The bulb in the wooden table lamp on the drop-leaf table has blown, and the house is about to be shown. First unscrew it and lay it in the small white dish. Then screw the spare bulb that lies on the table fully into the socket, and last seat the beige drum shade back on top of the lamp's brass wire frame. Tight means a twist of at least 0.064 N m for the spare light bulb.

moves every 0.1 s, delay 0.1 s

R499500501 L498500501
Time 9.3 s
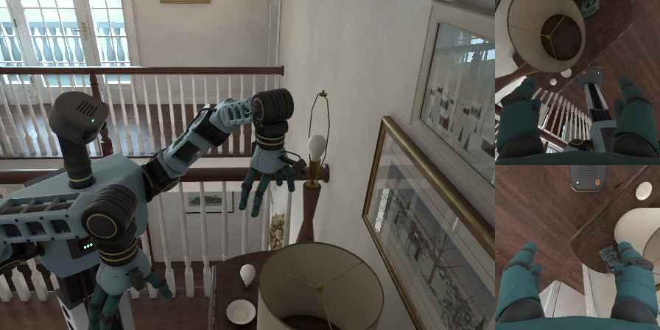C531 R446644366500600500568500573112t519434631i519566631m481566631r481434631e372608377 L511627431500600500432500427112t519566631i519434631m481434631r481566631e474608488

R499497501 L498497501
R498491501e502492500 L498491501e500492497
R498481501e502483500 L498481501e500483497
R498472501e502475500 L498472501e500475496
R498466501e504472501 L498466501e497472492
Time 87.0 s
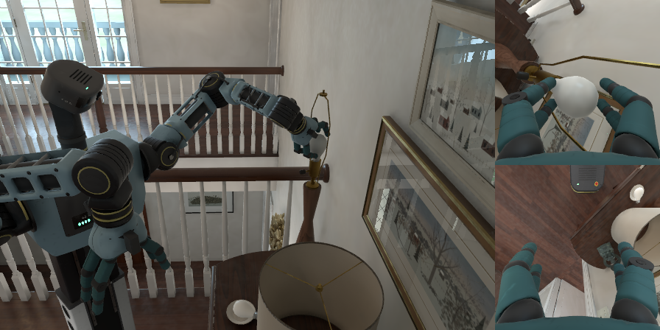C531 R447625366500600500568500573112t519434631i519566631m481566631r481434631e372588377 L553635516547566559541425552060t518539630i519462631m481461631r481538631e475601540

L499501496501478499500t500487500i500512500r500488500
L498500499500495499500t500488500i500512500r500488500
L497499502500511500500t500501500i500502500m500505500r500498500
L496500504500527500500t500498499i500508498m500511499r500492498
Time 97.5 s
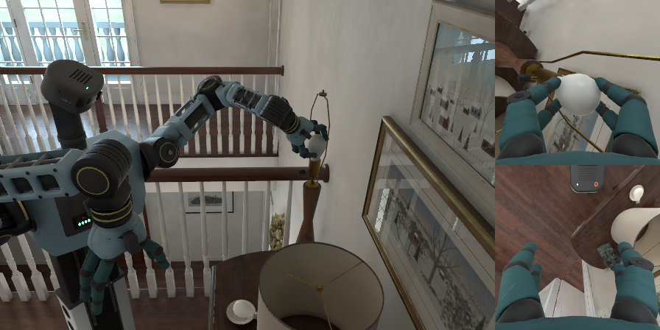C531 R447625367500600500568500573112t519434631i519566631m481566631r481434631e372588377 L553636515567566536558425531045t519531630i519469631m481469631r481531631e468610555

L495498502500524500500m500508499
L495498502500524500500m500507499
L496498503500524500500r500493499
L496497503500524499500i500507499
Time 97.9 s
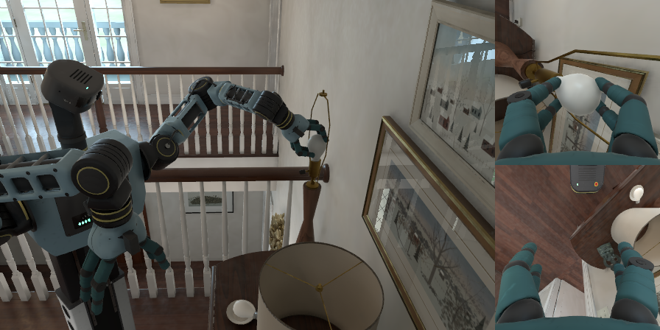C531 R447625366500600500568500573112t519434631i519566631m481566631r481434631e372588377 L553636515574566516564425515045t519531631i519469631m481469631r481531631e459612561

L496498503500524500500
L496498503500524500500
L497498503500524500500
L497498503500524500500
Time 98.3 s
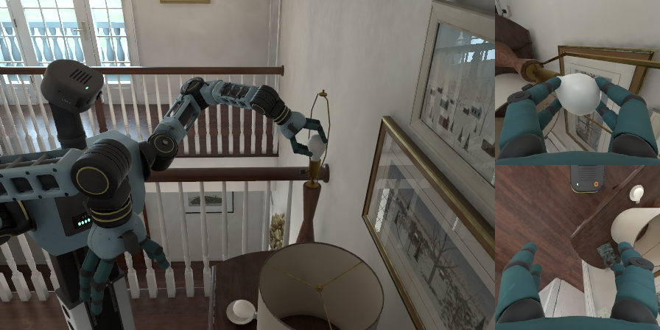C531 R447625366500600500568500573112t519434631i519566631m481566631r481434631e372588377 L552636516575566496566425497045t519531631i519469631m481470631r481531631e452615565

L497498503500524500500
L497498503500524500500
L498498503501524499500
L498498502500521499500
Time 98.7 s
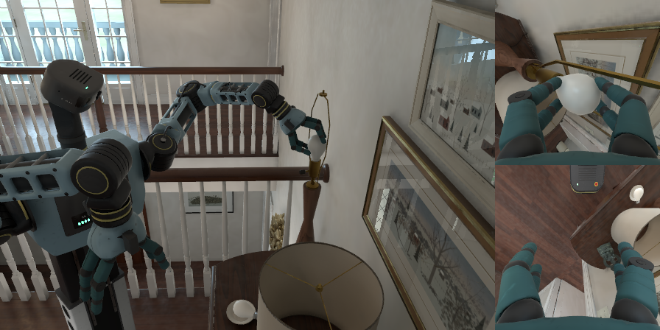C531 R446625367500600500568500573112t519434631i519566631m481566631r481434631e372588377 L552636516571566477563425480043t520530631i519471631m481470631r481533632e449619568

L499498501500514499500
L498499499500495500500
hold
hold
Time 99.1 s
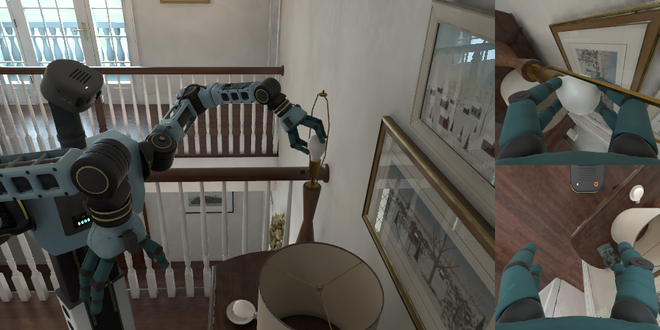C531 R446625367500600500568500573112t519434631i519566631m481566631r481434631e373588377 L552636516571566475562425478043t520530631i519471631m481470631r481533631e449620568

hold
Lt499498499i501505499m501505499r501492498
L499500500500501500500
L500500500500504499500
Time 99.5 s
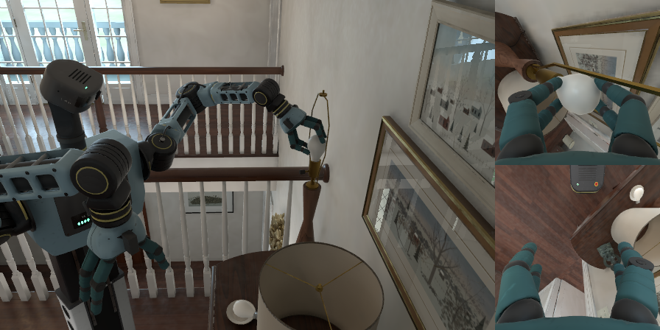C531 R446625367500600500568500573112t519434631i519566631m481566631r481434631e373588377 L552636516571566475563425479043t519530630i519471631m481470631r481533631e449619568

L500500500500506499500t499498500i501504500m501505500r501492499
L500500500499508499500i501504500m501505500r501492499
L500500500499508499500i501505500m501505500r501492499
Li501505499m501505499r501492499
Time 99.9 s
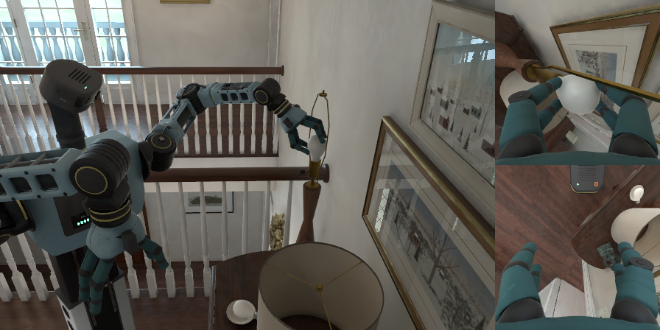C531 R446625367500600500568500573112t519434631i519566631m481566631r481434631e373588377 L552636516569566470561425475043t519530631i519471631m481470631r481533631e450621568

Li501505499m501505499r501491499
Li501505499m501505499r501490498
Li501505499m501505499r501490498
Li501505499m501505499r501491498
Li501504500m501504500r501493499
Lt500499500i500502500m500502500r500497500
Lt500501500i500499500m500499500r500501500
Lt500503500i500497500m500497500r500503500
Lt500505500i500495500m500495500r500505500
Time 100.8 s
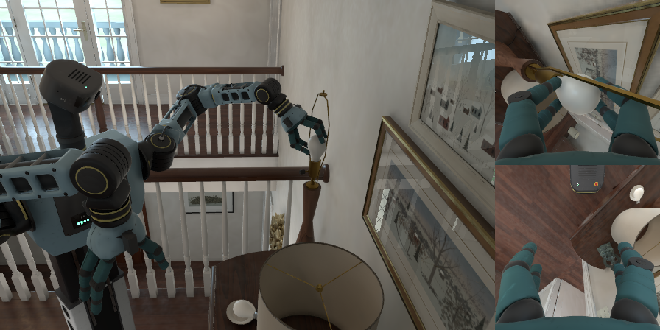C531 R446625367500600500568500573112t519434631i519566631m481566631r481434631e373588377 L552636516569565468560424473046t519532631i519469631m481469631r481533631e450622568

Lt500510500i500489500m500489500r500510500
Lt500508500i500489500m500489500r500507500
Li500493500m500494500r500504500
Lt500501500i500498500
